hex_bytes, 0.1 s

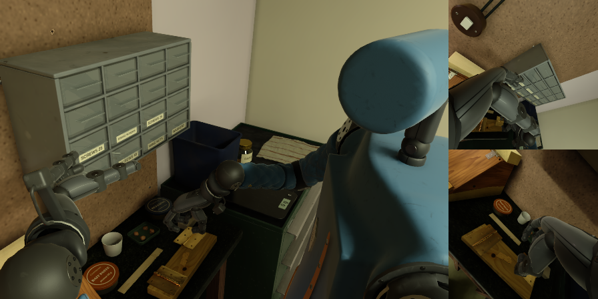R -65 654 759, -1 100 1, -98 -1 22, 17, tips 17 23 107, 26 69 109, 6 44 75, -13 40 67. L -167 278 457, 43 -4 90, 87 -26 -43, 96, tips 17 13 122, 29 -106 124, 6 -107 125, -18 -107 121. Camera 780, 3 46 89, 100 -6 0

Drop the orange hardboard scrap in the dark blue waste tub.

8087FA8A6800800800D188008008008008008008008008008008008007697D17FA800800800000800800800800800800800800800800800800
